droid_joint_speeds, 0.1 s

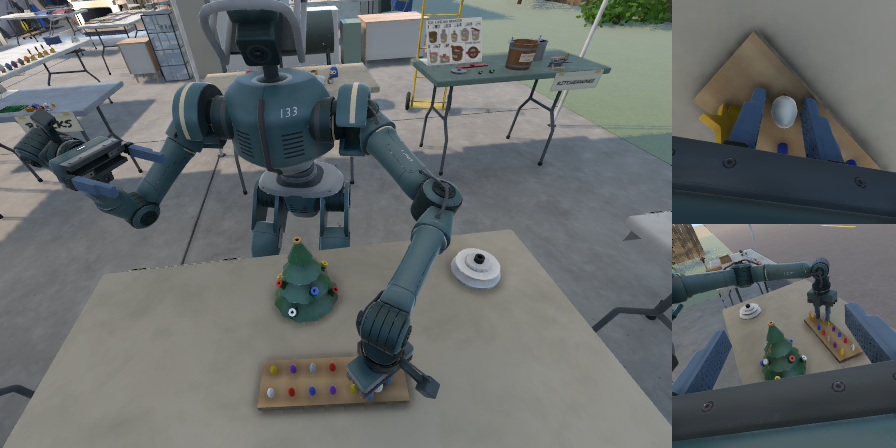R joints 39 29 8 116 -70 88 -25, 401 -155 370, 12 98 -14, 99 -12 3, 110. L joints 73 38 -75 62 -103 88 66, 581 311 34, 0 -1 -100, 70 -71 1, 35. Torso joints 314. Base. Camera 830 295 659, -74 -14 -66, -15 99 -4

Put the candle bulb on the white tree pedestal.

[0.00, 0.00, 0.00, 0.00, 0.00, 0.00, 0.00, 0.00, 0.00, 0.00, 0.00, 0.00, 0.00, 0.00, 0.00, 0.85, 0.000, 0.000, 0.000, 0.00]
